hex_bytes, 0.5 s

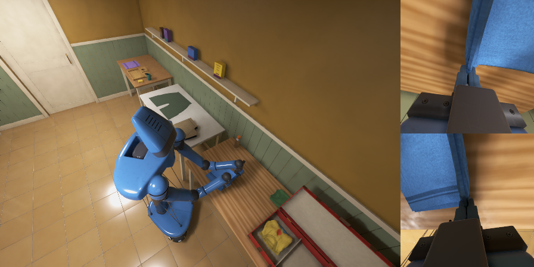R 271 1469 700, 6 99 14, 62 8 -78, 7. L 422 1469 819, 17 98 9, -61 3 79, 7. Base. Camera 2364, 2 73 68, 100 -3 0

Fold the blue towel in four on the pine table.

81F58D7047A98717FCF4C7BCA586BD95B8167C2F38800800800
